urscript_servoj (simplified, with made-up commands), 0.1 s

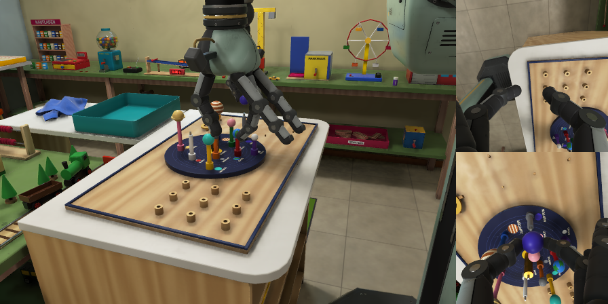R joints 110 34 -118 109 -69 12 7, 495 -167 161, -3 1 -100, -91 41 4, 23, tips 0 -20 145, 23 86 142, 0 21 146, -23 79 145. L joints 140 67 -132 126 -84 17 -53, 407 360 252, 0 0 -100, 96 -28 0, 27, tips 0 23 145, 23 -103 129, 0 -22 146, -23 -103 129. Torso joints 760. Base. Camera 276 857 435, 24 -89 -40, -97 -25 -3
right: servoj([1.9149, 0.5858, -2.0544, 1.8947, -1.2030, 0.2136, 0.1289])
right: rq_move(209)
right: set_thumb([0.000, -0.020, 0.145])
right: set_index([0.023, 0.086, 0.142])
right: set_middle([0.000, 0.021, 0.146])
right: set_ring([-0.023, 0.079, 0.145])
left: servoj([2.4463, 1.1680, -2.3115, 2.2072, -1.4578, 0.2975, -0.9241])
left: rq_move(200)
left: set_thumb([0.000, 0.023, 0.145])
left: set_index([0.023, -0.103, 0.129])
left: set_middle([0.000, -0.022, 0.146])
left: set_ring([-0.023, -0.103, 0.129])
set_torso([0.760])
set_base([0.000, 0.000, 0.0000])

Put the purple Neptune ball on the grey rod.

right: servoj([1.8767, 0.5766, -2.0669, 1.8724, -1.1818, 0.1838, 0.1171])
right: rq_move(240)
right: set_thumb([0.000, -0.002, 0.138])
right: set_index([0.023, 0.089, 0.140])
right: set_middle([0.000, -0.007, 0.134])
left: rq_move(198)
left: set_thumb([0.000, 0.023, 0.144])
set_base([0.000, 0.000, -0.0002])
